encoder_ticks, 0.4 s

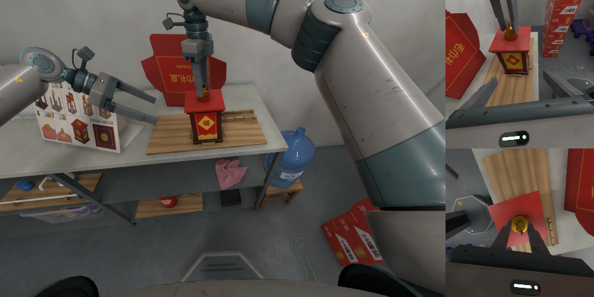R joints 110 1 -93 59 -72 97 -12, 681 56 1076, 0 0 -100, 94 -34 0, 44. L joints 76 63 -59 107 -65 66 -33, 608 237 1043, 23 -73 -64, -96 -29 0, 128. Torso joints 627. Base. Camera 135 0 1350, 67 -2 -74, -3 -100 0
3295,2058,985,2715,1230,3155,1913,44,2907,2769,1375,3262,1306,2795,1671,128,627,0,0,2048

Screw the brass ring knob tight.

3296,2058,983,2715,1232,3156,1934,0,2907,2769,1375,3262,1306,2795,1671,128,627,0,0,2048
